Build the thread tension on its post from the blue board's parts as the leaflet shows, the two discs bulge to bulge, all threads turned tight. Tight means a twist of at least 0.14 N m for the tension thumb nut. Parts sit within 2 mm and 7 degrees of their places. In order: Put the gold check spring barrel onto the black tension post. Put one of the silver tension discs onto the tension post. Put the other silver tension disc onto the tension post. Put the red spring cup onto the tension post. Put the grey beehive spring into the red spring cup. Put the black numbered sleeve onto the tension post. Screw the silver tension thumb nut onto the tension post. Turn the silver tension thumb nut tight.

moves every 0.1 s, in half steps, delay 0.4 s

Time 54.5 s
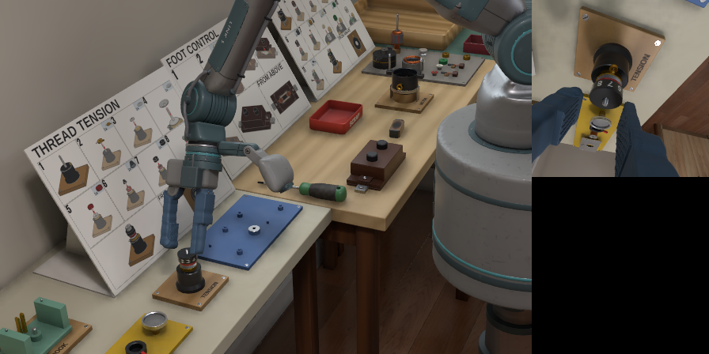C529 R459709569483584449592494461039e523573603

R523510540531494512500
R522510536532492507500
R522510536534490505500
R522510536533490501500
R526510533532490497500
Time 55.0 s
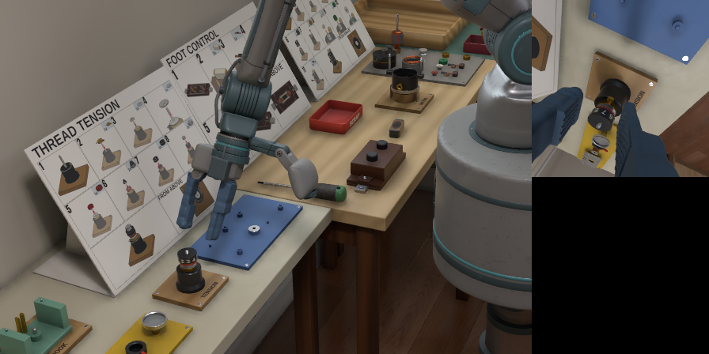C529 R464711581468589468591520463039e528567603

R523510530529490494500
R517508521520494496500
R508504510510496498500
hold
hold
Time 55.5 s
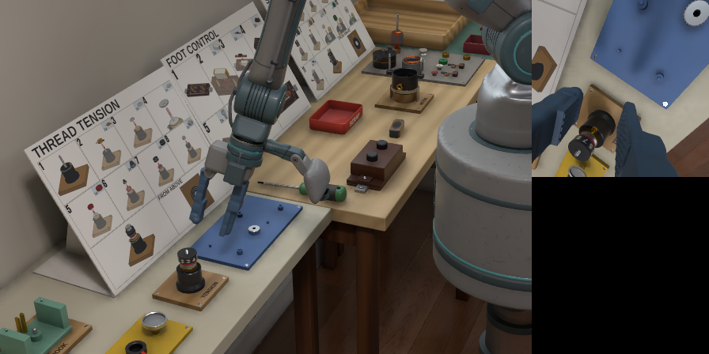C529 R469714590468594491593529478039e529565599

hold
hold
hold
R506500501
hold
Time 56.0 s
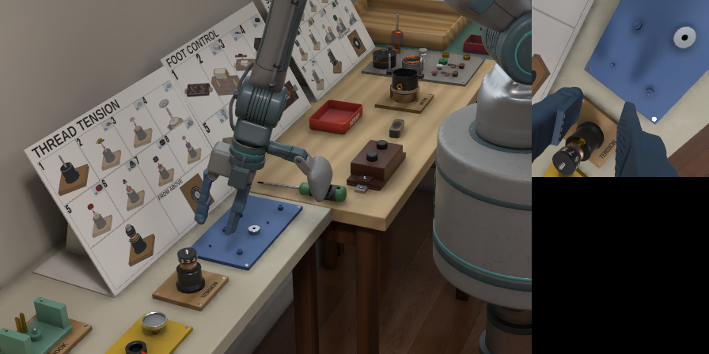C529 R470715592470595496594529483039e529566598

hold
R505498503
R514500517508498498500
R524500536517496494500
R531498546524494489500
R534498552527492482500
R538502551521492475500
R537504549516492472500
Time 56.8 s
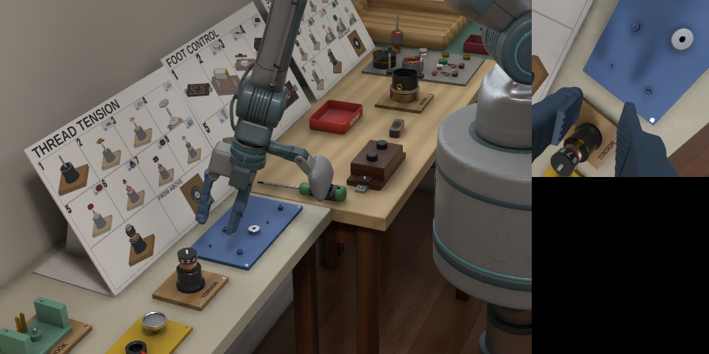C529 R472715594471596499595528485039e529565598

R537508545507494468500
R533512540499496466500
R527522531489498468500
R524530523483498471500
R517536513481498478500
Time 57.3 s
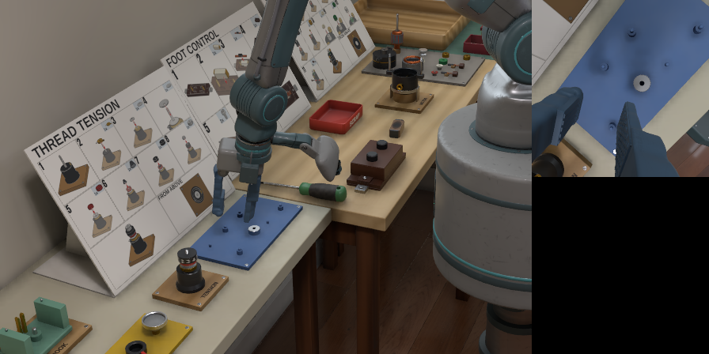C529 R480716607489598515599512496039e528566601

R511532506482500483500
R506520501488500490500
hold
hold
hold
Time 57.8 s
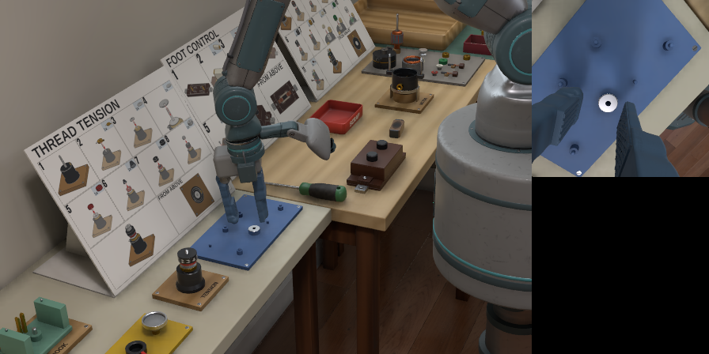C529 R486723613515599503599485498039e521576609

hold
hold
R500496502
hold
hold
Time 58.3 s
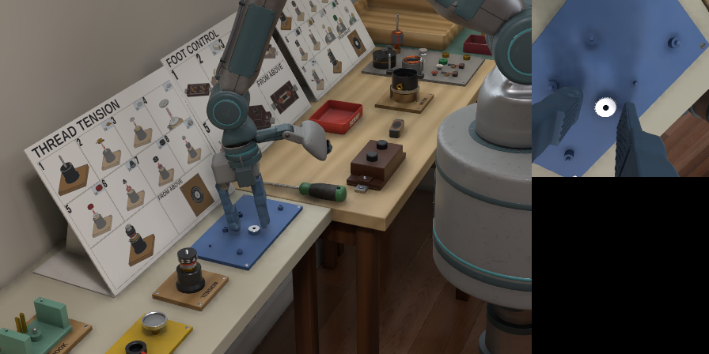C529 R486725613517598500598483499039e520577610

hold
R502506500
R502516500
R502518500
R502514502
R502506502
R502504502
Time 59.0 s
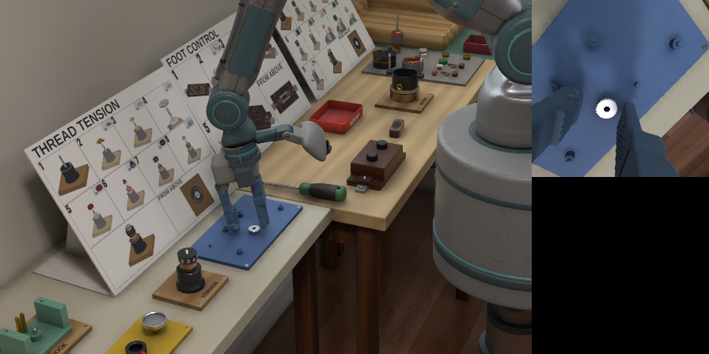C529 R486727613517598500598483499039e519578611

hold
hold
R502502502500500498477
hold
hold
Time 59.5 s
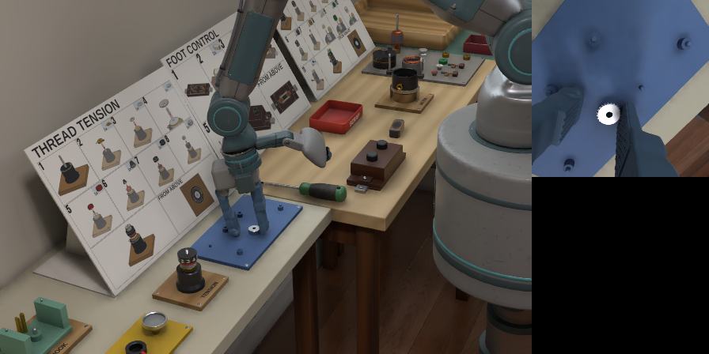C529 R486729613516599500599484499038e518580611

hold
hold
R504498499500500500493
R504492499500500500504
R504482499
R496468493
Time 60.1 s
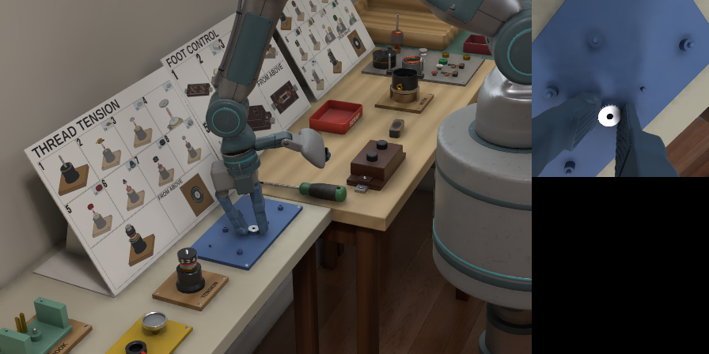C529 R485729614517598500598483499021e518580611

R487458478500498500500
R474452459500494500500
R461450437500490500500
R452452423500488500500
R447456418500488500500
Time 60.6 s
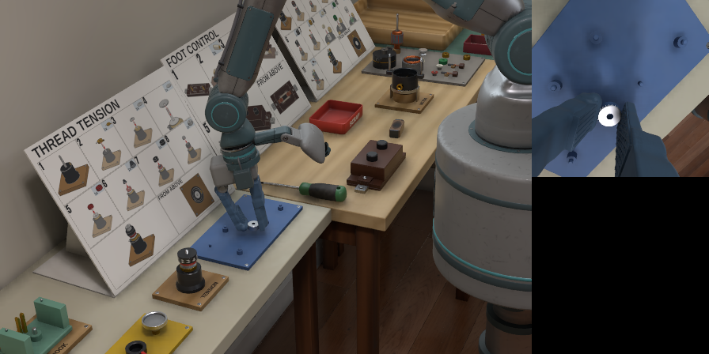C529 R484724611517598500598483499021e520577609

R447458418498486500500
R447460418498486500500
R447466418498488502500
R449474419498488502500
R458484429498490500500
